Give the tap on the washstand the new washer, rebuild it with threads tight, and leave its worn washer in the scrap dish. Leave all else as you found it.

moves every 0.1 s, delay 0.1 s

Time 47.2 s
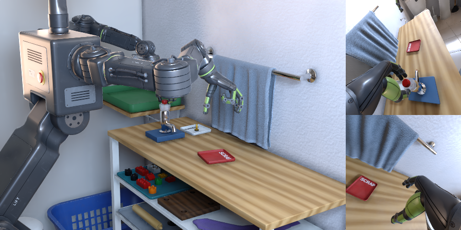C516 R541616663500600500596500526092t515493624i524601625m506601625r490540566l479539560e500573581 L493632758500600500422500563032t514477625i524430625m506430625r490460566l478461559e406574800

L499500500500548500500
L499500500500552500500
L499499499500553500500
L498499499501553501500
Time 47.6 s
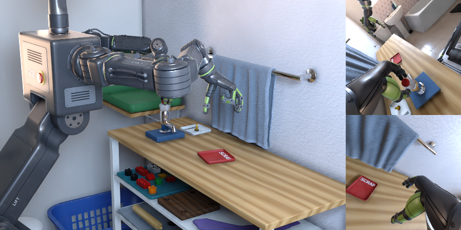C516 R541616663500600500596500526092t515493624i524601625m506601625r490540566l479539560e500574581 L492633758500600500482500598032t514477625i524430625m506430625r490460566l478461559e420583793

L498499499501550501500e544492468
L498498500501531500500
L499498501501511500500
L498500502501502500500
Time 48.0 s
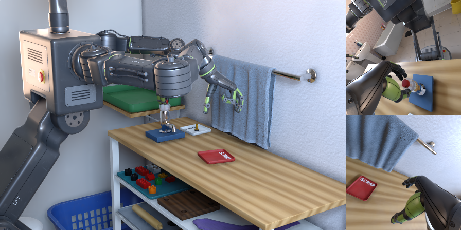C516 R541616663500600501596500526092t515493624i524601625m506601625r490540566l479539560e500573581 L492632758500600499538500593032t514477625i524430625m506430625r490460566l478461559e432581785

hold
Lt501494500i500505500m500505500
hold
Lt500495500i500505500m500505500
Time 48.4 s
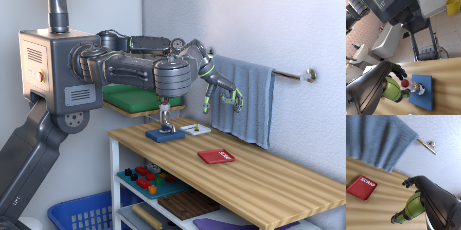C516 R541616663500600500596500526092t515493624i524601625m506601625r490540566l479539560e500573581 L492633758500600500539500592027t515474625i524432625m506432625r490460566l478461559e432581784

Lt500495500i500505500m500505500
Lt500496500i500505500m500505500
Lt500500499i500506500m500502500
Lt500496499i499502499
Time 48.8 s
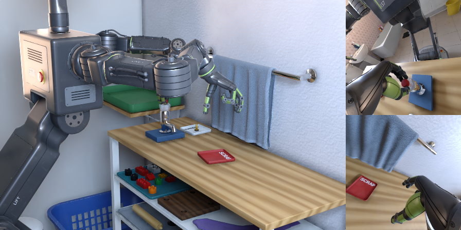C516 R541616663500600501596500526092t515493624i524601625m506601625r490540566l479539560e500573581 L492633758500600500539500592018t515471625i524438626m506437626r490460566l478461559e432581784

Lt501490497i499503498m500504498r500499498l501500499
Lt501486496i499505498m500506497r500500497l501500497
Lt501489497i499505499m500505498r500500497
L498498500500496500500r500500497l501500497
L498499500500477500500r500500497
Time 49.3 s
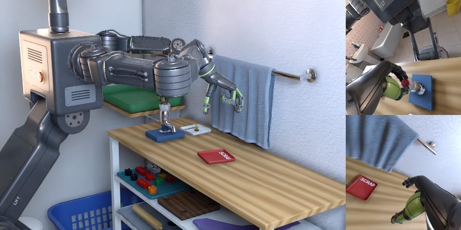C516 R541616663500600501596500526092t515493624i524601625m506601625r490540566l479539560e500573581 L492633758500600500536500593017t515469624i524437626m507437625r490460562l479461556e431581785

L499499500500456499500i499505498r500500497l500499498e463499528
L499499501500445499500r500500497l500500498
L499499501500444499500t501488497i499506498m499506498l500500498
L500499500500449498500t501487496i499507498m499507497r500499497l500499498e463488519
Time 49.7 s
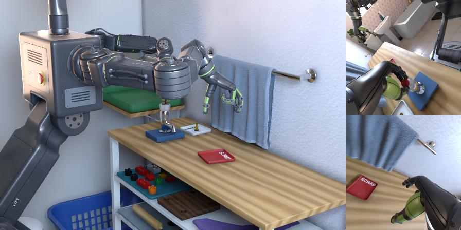C516 R541616663500600501596500526092t515493624i524601625m506601625r490540566l479539560e500574581 L492633758499600501464499593016t515468624i524437625m506437625r490460559l479461553e414580796

Re500497500 L500499500500454498500e470477513
L500498500499458499500l500499499
L500498500499463499500r500499499l500499499
L500497500500466499500
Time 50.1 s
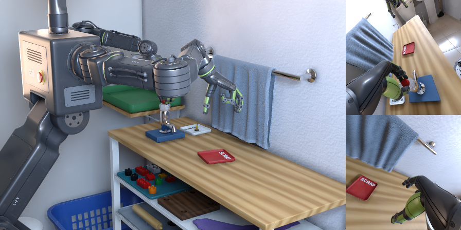C516 R541616663500600501596500526092t515493624i524601625m506601625r490540566l479539560e500573581 L492633758499600500416499554016t516469624i524438625m506438625r490459557l478459552e405571800

L500497500500468499500
L500498500500466499500t500486496m500505498r499498499e501495499
L500498500500464499500
L500497500500462499500
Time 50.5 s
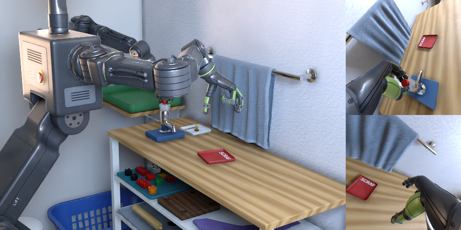C516 R541616663500600500596500526092t515493624i524601625m506601625r490540566l479539560e501574581 L492633758500600500400500507016t515469624i524438625m506438625r490457556l478459551e405567800

L500498500500457500500
L501498500500450500500
L501497500500446499500e540499480
L501497500500443499500
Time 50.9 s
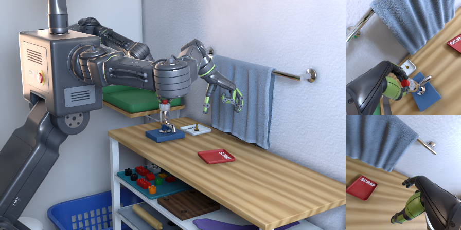C516 R541616663500600500596500526092t515493624i524601625m506601625r490540566l479539560e501574581 L492633758500600499419499441016t514469624i524439625m506438625r490457556l478459551e417568795

L501497501501442500500
L500497501501443500500e543503467
L500497500501443500500t504485496i499504499e539492465
L499497500500443500500e534485464
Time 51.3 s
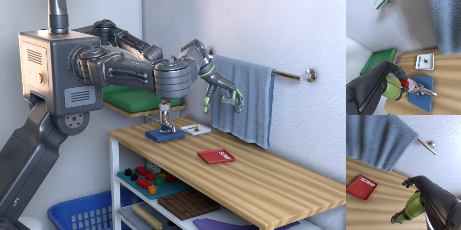C516 R541616663500600500596500526092t515493624i524601625m506601625r490540566l479539560e501574581 L493633758501600500491500400016t513469624i524439625m506437625r490457556l478459551e434569782

L499496500500459500500
L499495500500482501500
L499493501e503492495
L498492500i499507498m500507497e502490496
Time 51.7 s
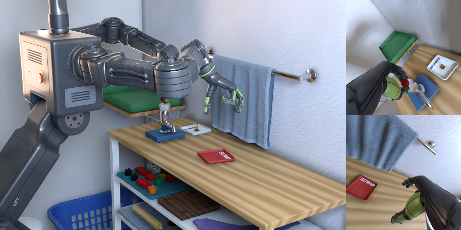C516 R541616663500600500596500526092t515493624i524601625m506601625r490540566l479539560e501574581 L493631758501600500528500404016t515468624i524437626m506437625r490457556l478459551e440565776

Le501492497
L498498499
hold
hold
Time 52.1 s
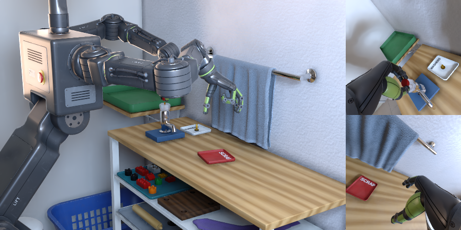C516 R541616663500600501596500526092t515493624i524601625m506601625r490540566l479539560e501573581 L493630758500600500528500404016t516468624i524438626m506437625r490457556l478459551e440563775

hold
hold
hold
L497499501
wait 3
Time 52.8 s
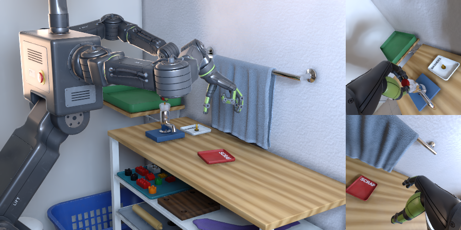C516 R541616663500600501596500526092t515493624i524601625m506601625r490540566l479539560e501573581 L492630758500600500528500404016t516468624i524438626m506437625r490457556l478459551e439563776

L499493500
L500488498500501500500
L503487493500507500500
L508490485500514500500
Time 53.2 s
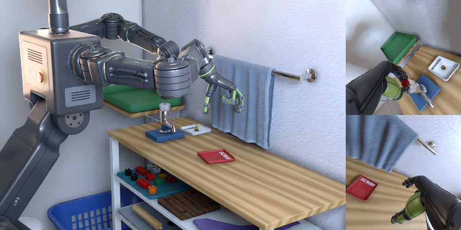C516 R541616663500600500596500526092t515493624i524601625m506601625r490540566l479539560e501573581 L493627757500600500526500403016t516468624i524438626m506437625r490457556l478459551e439561775

L514497476500521500500
L518506469500528500500
L522512462500534500500t500487496m500506498
L525514458500538499500e512503483
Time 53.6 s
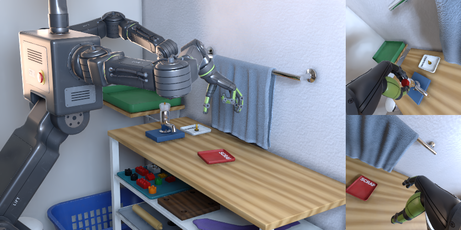C516 R541616663500600501596500526092t515493624i524601625m506601625r490540566l479539560e501573581 L500628746499600500491500400016t516468624i524438626m506437625r490457556l478459551e444561770

L526515457500541499500e512508484
L524517459500541500500e508526494
L518529468500540500500e503537503
L511541480500538499500
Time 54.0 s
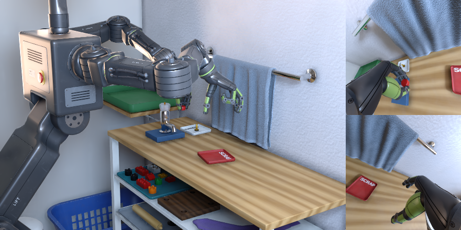C516 R541616663500600501596500526092t515493624i524601625m506601625r490540566l479539560e501574581 L511635728499600501436500423016t515468624i524438625m506437625r490457556l478459551e447570766

L504547491499532499500
L499549498499524500500
L498544501500513500500
L498537502e499522498
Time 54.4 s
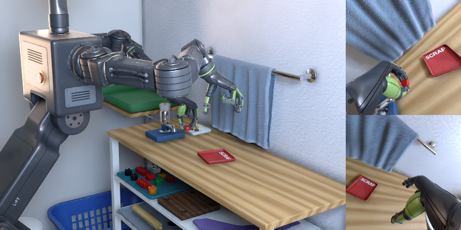C516 R541616663500600500596500526092t515493624i524601625m506601625r490540566l479539560e501574581 L514656724499600501410499457016t515468624i524438625m506437625r490457556l478459551e445582769

L498529501499501499500e501517495
L498522500
L498514500
L499507501
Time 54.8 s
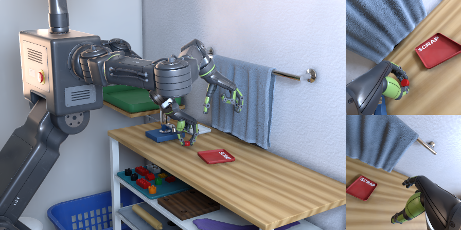C516 R541616663500600501596500526092t515493624i524601625m506601625r490540566l479539560e501573581 L514668724500600500409500459016t515468624i524438625m506437625r490457556l478459551e445588768

L499502501
hold
hold
Lt501491497i499506498m500505498
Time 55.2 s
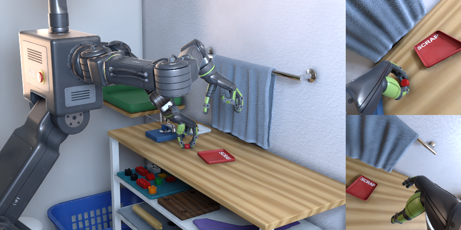C516 R541616663500600501596500526092t515493624i524601625m506601625r490540566l479539560e501573581 L514669724500600500409500459016t515468624i524438625m506437625r490457556l478459551e445589768

Lt500497499i500502499m500502499
L499499500t500501500i500499500m500499500
Lt500503500i500497500m500497500
Lt500505500i500495500m500495500
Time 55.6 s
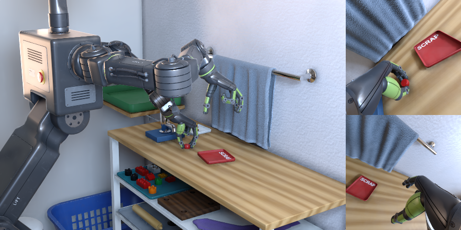C516 R541616663500600501596500526092t515493624i524601625m506601625r490540566l479539560e501573581 L514669724500600500409500458019t514470624i524436625m506435625r490457556l478459551e445589768

Lt500518500i500483500m500483500r500502504l500500503
Lt501523500i499482500m500483500r500501503l500501503
Lt501522499i499485500m500489500r500502507l501502506
Lt501509500
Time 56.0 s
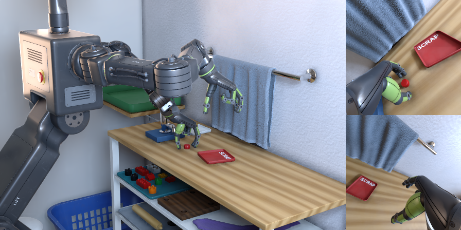C516 R541616663500600501596500526092t515493624i524601625m506601625r490540566l479539560e501573581 L514669724500600500409500458058t515492624i524418625m506418625r490459560l478460555e445589768

Lt500498500i500499500r500500504l500500503
Li500502500r500500502l500500502
Lt500495500m500499500r500500502
Lt500498500
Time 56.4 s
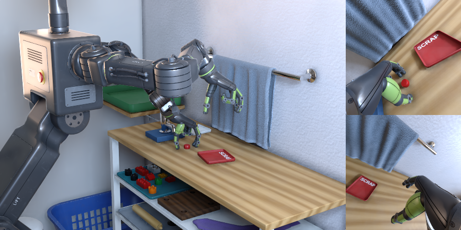C516 R541616663500600501596500526092t515493624i524601625m506601625r490540566l479539560e501573581 L514669724500600500409500458056t515489624i523418626m506418625r490459565l478461559e445589768

Ll501500501
L499497500r500500501
L499491500
L499484501
L499476501
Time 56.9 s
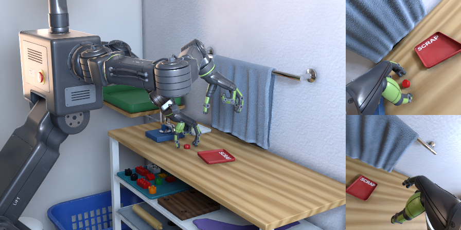C516 R541616663500600501596500526092t515493624i524601625m506601625r490540566l479539560e501573581 L514666724500600500409500459057t515489624i523418626m506417625r490459566l479461560e445587769

L499468501e502479502
L499460500
L499453500
L499447500
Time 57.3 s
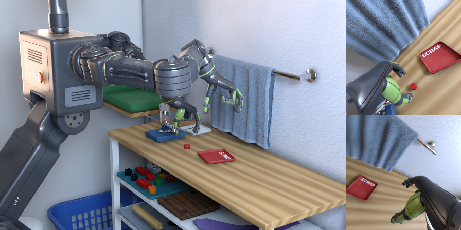C516 R541616663500600501596500526092t515493624i524601625m506601625r490540566l479539560e501573581 L514649724500600500409500459057t515489624i523418626m506417625r490459566l479461560e444577771

L498444502e496465503
L493448511500499500500
L486456521
L477475534
